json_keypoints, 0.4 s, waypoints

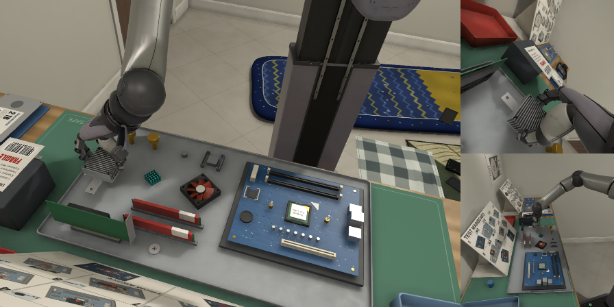R 398 -559 866, 0 0 -100, -29 -96 0, 53, tips 13 6 105, 20 72 105, 6 72 105, -8 35 48. Base. Camera 832 -347 1361, -69 4 -73, 0 100 6
{"arm": {"points": [397.3, -559.4, 985.9, 408.1, -524.1, 866.0, 387.1, -594.0, 865.8], "thumb": [12.7, 6.4, 104.6], "index": [19.8, 72.0, 105.3], "middle": [5.5, 72.0, 104.9], "ring": [-8.2, 34.9, 47.7]}, "base": [0.0, 0.0, 0.000]}

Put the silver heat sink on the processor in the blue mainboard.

{"arm": {"points": [413.1, -482.1, 1012.3, 411.5, -452.2, 892.6, 414.1, -510.4, 892.1], "thumb": [13.7, 24.0, 103.4], "index": [19.6, 63.7, 104.6], "middle": [5.3, 62.7, 103.2], "ring": [-8.2, 35.4, 47.2]}, "base": [0.0, 0.1, 0.000]}
